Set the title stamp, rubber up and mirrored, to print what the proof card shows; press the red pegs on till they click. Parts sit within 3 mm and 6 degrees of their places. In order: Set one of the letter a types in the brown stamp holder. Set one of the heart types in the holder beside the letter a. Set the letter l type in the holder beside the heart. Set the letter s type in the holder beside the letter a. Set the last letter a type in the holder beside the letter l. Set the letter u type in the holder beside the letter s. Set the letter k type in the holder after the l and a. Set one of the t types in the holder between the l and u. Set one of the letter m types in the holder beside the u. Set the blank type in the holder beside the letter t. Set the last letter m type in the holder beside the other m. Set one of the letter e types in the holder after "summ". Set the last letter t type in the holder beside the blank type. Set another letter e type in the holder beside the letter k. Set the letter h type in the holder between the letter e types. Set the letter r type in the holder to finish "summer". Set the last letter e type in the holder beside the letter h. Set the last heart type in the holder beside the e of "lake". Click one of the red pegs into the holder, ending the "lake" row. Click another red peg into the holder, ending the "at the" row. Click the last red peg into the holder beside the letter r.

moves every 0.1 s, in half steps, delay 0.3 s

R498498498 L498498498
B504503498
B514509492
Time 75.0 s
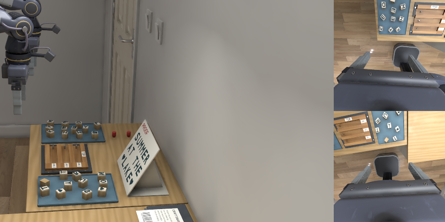C520 R405633588500600500517500401110e345554542 L386638696500600500517500401110e313557676

B528518485
B539525478
B546530475
B546529475
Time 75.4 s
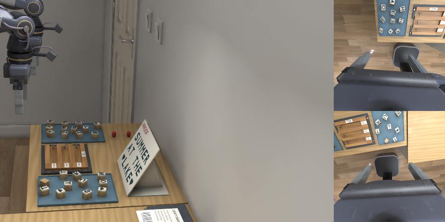C520 R407633589500600500515500401110e347554543 L390637697500600500515500401110e316557678

B542526477
B530519483
B517511491
hold
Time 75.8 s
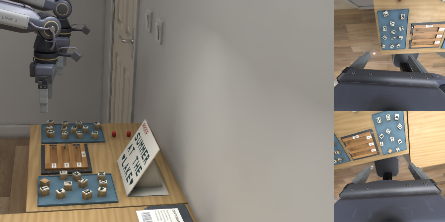C520 R424633597500600500508500400110e359554554 L415638705500600500508500400110e338557690

hold
hold
hold
hold
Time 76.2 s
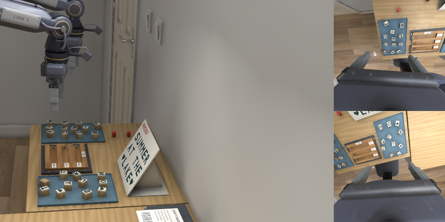C520 R429633598500600500506500400110e365554558 L422638707500600500506500400110e348557695

hold
hold
R508516494500488500460 L502514498500500500460
R522538490500474500460 L506534496500500500460
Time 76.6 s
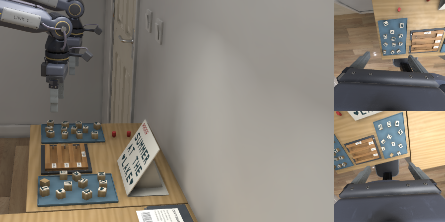C520 R430633598500600500506500400110e365554558 L423638707500600500506500400110e348557695

R540566485500454500460 L514560496500502500460
R552584479500438500460 L518576494
R564604475500424500460 L522596494500502500460
R571616473502418498460 L522604492500502498460
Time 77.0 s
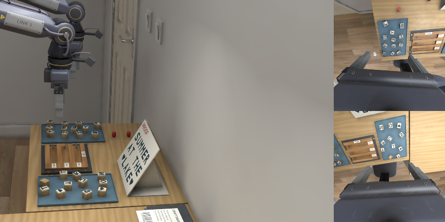C520 R433638597500600500518500402101e368555559 L424643707500600500506500400106e350558695

R573620471502414498469 L524608494502502498463
R575620469500412498500 L524608494
R575618471500414498500 L524608492500502500500
R573616473502416498500 L522604492
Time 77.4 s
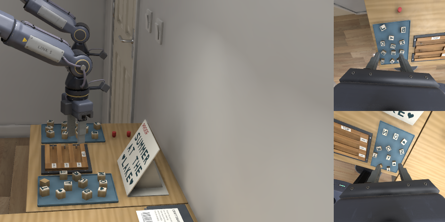C520 R447661592499600500567500426043e383563561 L429663706500600500504500400048e361562697

R558596477502430498500 L520586494
R542570483500448498500 L514562496
R522534490500472498500 L506532498
R508510496
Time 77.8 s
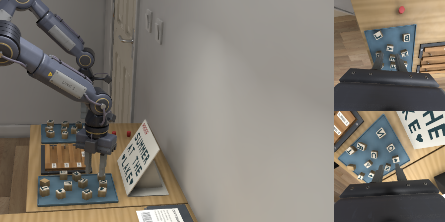C520 R462685587499600500597501477034e402579559 L434686705499600500503500400033e376572699

R500498500
hold
hold
hold
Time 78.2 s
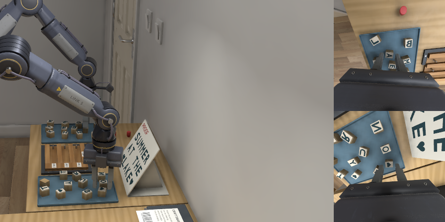C520 R466692585499600500600501495034e408588557 L435692704500600500503500400033e381576700

L498496498
R498496498
hold
hold
hold
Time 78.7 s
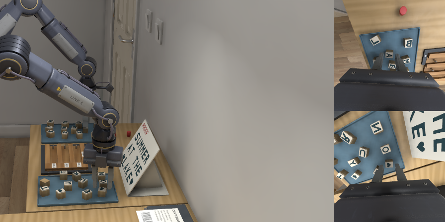C520 R466692585500600500600500494034e408588557 L435692704500600500503500400033e381576700

L498504498
L498512498
L498522498
L498526500500500498467
L498518500
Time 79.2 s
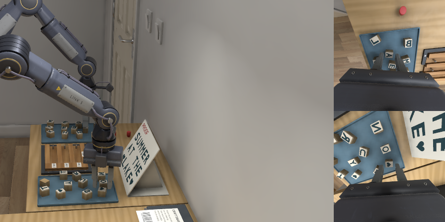C520 R466692585500600500600500494034e408588557 L435692704500600500503500400033e381576700

hold
hold
hold
hold
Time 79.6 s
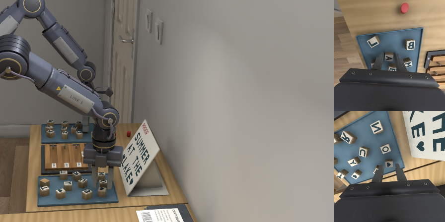C520 R466692585500600500600500494034e408588557 L435697704500600500503500400033e384579700

L498494498
L498474498
L498454494500498500500
L496450474500482500500
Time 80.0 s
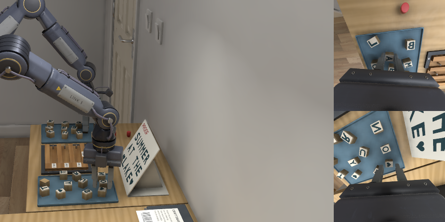C520 R466692585500600500600500494034e408588557 L435697704500600500503500400023e384579700

L495458446500462502500
L492472408500436502500
L488482378500414500500
L487492364500404500500
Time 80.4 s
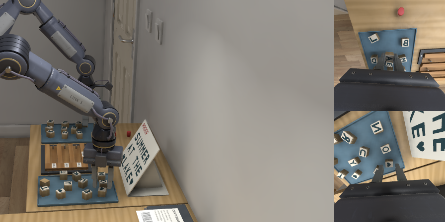C520 R466692585500600500600500494034e408588557 L435689701501600500512500401023e380574699

L487496362500402500500
L487498362500400500500
L487500364500400500500
L487504364500400500500
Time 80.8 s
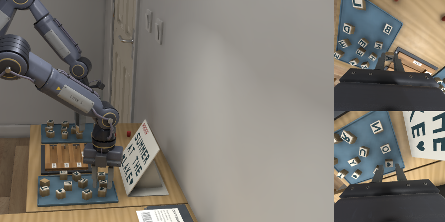C520 R466692585500600500600500494034e408588557 L433686676500600500566500425023e381568683

L487508368500404500500
L490512392500422500500
L491512428498446500500
R498498502 L495510460498468498500
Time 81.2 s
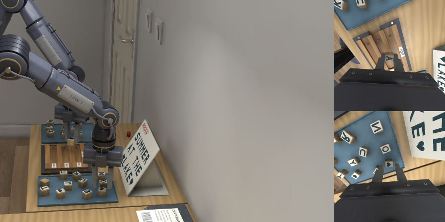C520 R466692585500600500600500494034e408588557 L431687647499600501599501487023e383566660

L496504482498486498500
L498500496500496500500
hold
L500498500500500500500
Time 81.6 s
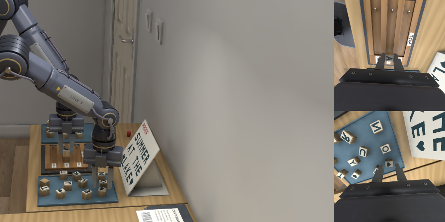C520 R466692585500600500600500494034e408588557 L429689634500600500598500522023e382569644

L498500500
hold
R498502502500504500500 L498510502
R496504504500506500500 L498522502e516512502
R496512504 L498526500e520516500
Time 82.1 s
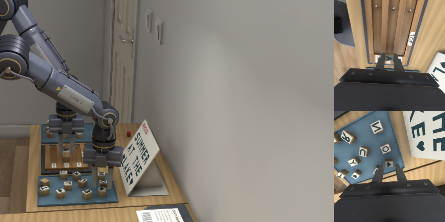C520 R466692585500600500600500494034e408588557 L429689633500600500597500523023e382569644

R498518502 L498524498
R498520500 L500516494
R498516500500500500467 L500512492500500500510
R498510502
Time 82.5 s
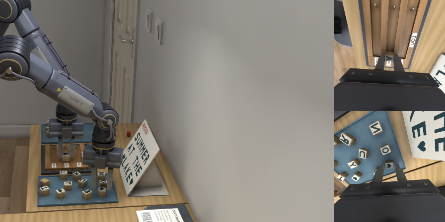C520 R466694585500600500600500492034e408588558 L429693633500600500597500523023e384571644

hold
hold
hold
hold
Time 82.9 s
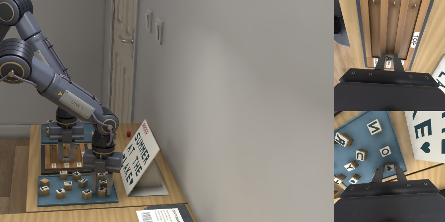C520 R466697585499600500600501492027e410590558 L430696633499600500597501523023e386573642

R498494500 L498496500
R498474500 L498482500
R496454502500504500500 L498466504
R486450514500520500500 L502458522500508498500
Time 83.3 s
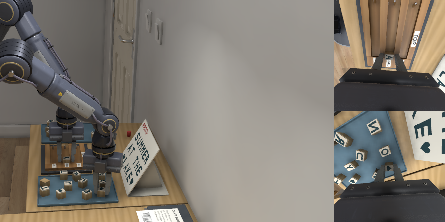C520 R466697585500600500600501492023e410590558 L430696632499600500597501523033e386573642

R474458526500544500500 L507462546500518500500
R455472543498574500500 L513478578500532500500
R443484557498598500500 L518492602500542500500
R435492565500610500500 L520498616500548500500
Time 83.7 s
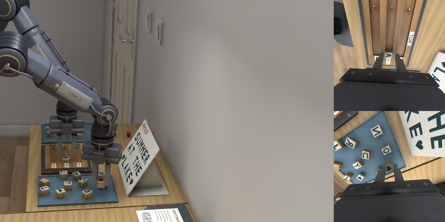C520 R464689587500600501598500482023e407586558 L430689635500600500598500519033e383569644

R433496565500614500500 L520498618500550500500
R433498565500616500500 L520498616500550500500
R433498563500612500500 L518498614500548500500
R433498563500612500500 L520498614500548500500
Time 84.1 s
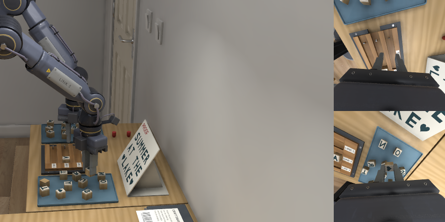C520 R453686598500600500564500423023e400578568 L434687656500600500599500489033e384568659

R433498563502614502500 L520500616500550500500
R435500563502614500500 L520500616500550498500
R435500563500614500500 L520500614502548498500
R433504565500614500500e434500589 L520504614502550500500
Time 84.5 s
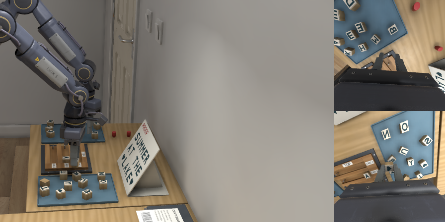C520 R439686612500600500489500401023e391572584 L438687680499600500590500456033e385570677

R435508561500610500500e434508583 L518512608500548500500
R447514547500590500500 L514518590500538500500
R463514533500564500500 L511516564500528500500
R480510516502536500500 L505508530502516498500
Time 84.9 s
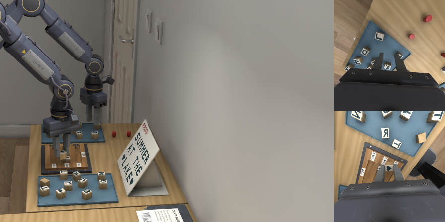C520 R426687625500600500420500440023e379570600 L443688704500600500568500427033e386575691

hold
L498498498
hold
R498500500
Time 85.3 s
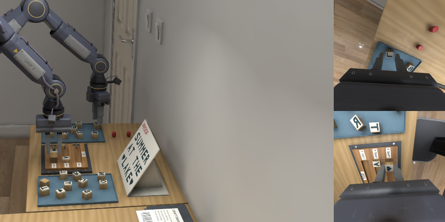C520 R419689631500600500403500477023e371572610 L445691716500600500555500416033e387582700

R498510500500500500500 L498502498
R498522500500502500500 L498508498500498500500
R498526498 L498514498
R498524496 L498518498
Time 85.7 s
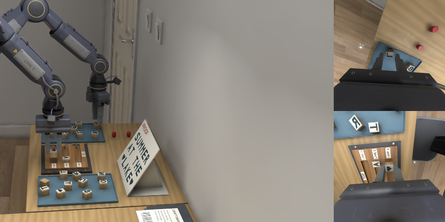C520 R419689631500600500403500477023e371572610 L445691716500600500555500417033e387582700

R500518492 L498520498
R500512490500500500510 L498518498500500500467
R498506492
L498500498
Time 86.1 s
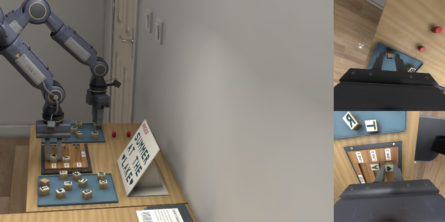C520 R420695631500600500403500478023e373575612 L445695715500600500556500417033e388583700

hold
hold
R500498498
R500494498 L498494498
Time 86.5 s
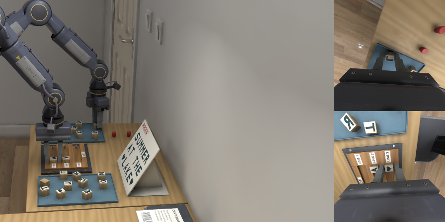C520 R419696630500600500403500478033e374576612 L445697715500600500556500417024e389585700

R498480498 L498474498
R500466496 L498454494500498500500
R508458484500494500500 L492448476500490500500
R521464466500488500500 L481460450500478500500
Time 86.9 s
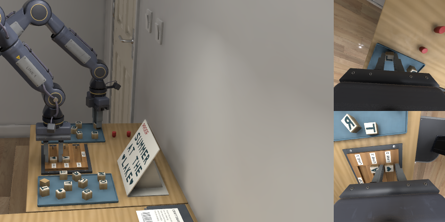C520 R420695630500600500403500478033e374576612 L445696715500600500556500417023e389584700

R537476445500480500500 L470472413500462500500
R547492427500474500500 L462482385500452500500
R556498419500472500500 L458490371500446500500
R556498419500472500500 L456496371500444502500
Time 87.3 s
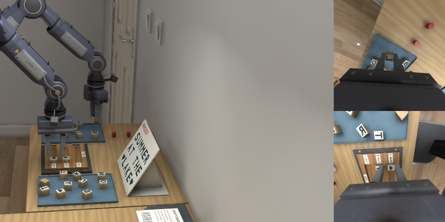C520 R423688626500600500404500472033e373571608 L443687709501600500565500424023e385578697

R558498419500470500500 L452498369500442502500e491472428
R556498419500470500500 L454498373500444500500
R554500419500470500500 L456498373500444500500
R554500421500472498500 L456500373500444500500
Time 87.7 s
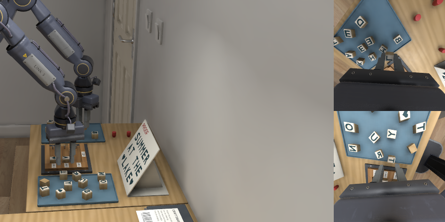C520 R434687610500600500412500453033e382571597 L434686682500600500589500454023e382569682

R556506421500472498500 L456504371500444500500
R553512423500472500500 L456508377498446500500
R543518435498476500500 L464512397498454500500
R531518453498482500500 L473514425500466500500
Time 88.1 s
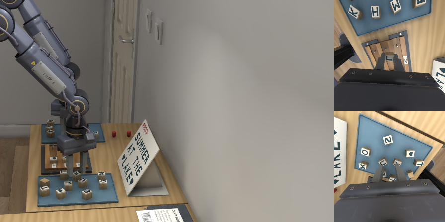C520 R446688593500600500424500435033e391572585 L425686656500600501600500493023e380564665

R514510478 L485510460500482500500
R504502492
R500498500500500498500
hold
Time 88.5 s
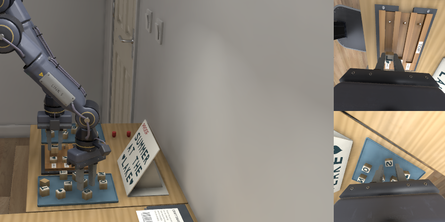C520 R455691581499600500435499424033e399577576 L419689637500600501598500522023e377564648

hold
R498502502 L498510500
R498508502500502500500 L498522498
R498516502 L498528496500498500500
